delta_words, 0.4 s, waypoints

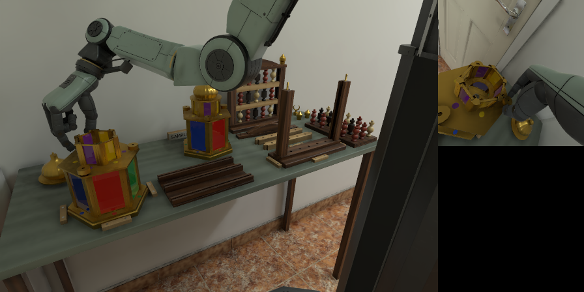R -346 269 590, -1 100 -1, -66 -2 -75, 12, tips 19 34 149, 21 76 150, 8 54 84, -13 50 75. Base. Camera 423, 0 43 90, 100 1 0

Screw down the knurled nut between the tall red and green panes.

R right 0 close 5t483505500i516496500m500500500r500500500 B500500500
